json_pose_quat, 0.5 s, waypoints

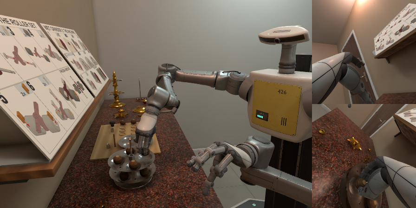R 679 -186 128, 13 -16 -98, 76 65 0, 26, tips 15 27 134, 26 69 136, 7 70 135, -11 46 60. L 722 213 237, 89 2 -46, -44 -23 -87, 104, tips 9 10 133, 25 -111 135, 7 -113 136, -11 -44 71. Base. Camera 1027 575 558, -46 -85 -27, -87 49 -5
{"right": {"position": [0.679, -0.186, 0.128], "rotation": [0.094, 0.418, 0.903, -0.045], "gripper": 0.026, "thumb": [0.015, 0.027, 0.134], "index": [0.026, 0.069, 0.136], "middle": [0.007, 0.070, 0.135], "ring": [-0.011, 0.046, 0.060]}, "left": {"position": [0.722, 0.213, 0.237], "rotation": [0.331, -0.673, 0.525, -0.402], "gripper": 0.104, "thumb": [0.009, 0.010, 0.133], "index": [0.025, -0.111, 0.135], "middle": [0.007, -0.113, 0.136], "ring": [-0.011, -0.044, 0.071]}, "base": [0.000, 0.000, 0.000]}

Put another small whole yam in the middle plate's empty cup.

{"right": {"position": [0.679, -0.186, 0.122], "rotation": [0.095, 0.418, 0.902, -0.044], "gripper": 0.011, "thumb": [0.014, 0.038, 0.132], "index": [0.025, 0.064, 0.134], "middle": [0.006, 0.065, 0.134]}, "left": {"index": [0.026, -0.113, 0.135], "middle": [0.006, -0.113, 0.136]}}
